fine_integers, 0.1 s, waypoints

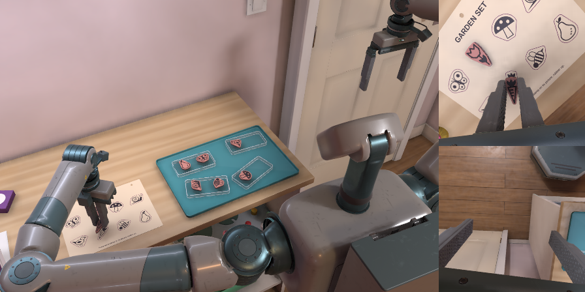R 456 -394 317, 0 0 -100, 0 100 0, 128. L 464 518 46, -1 -1 -100, -56 -83 1, 19. Base. Camera -389 473 1073, 68 -27 -68, -37 -93 0
45551,-39396,31681,31,31413,7,12800,46398,51760,4614,29968,-9178,-48,1866,0,0,0

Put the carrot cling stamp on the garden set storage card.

45529,-39476,31659,31,31403,13,12800,46416,51813,4510,29989,-9173,-18,889,9,30,0
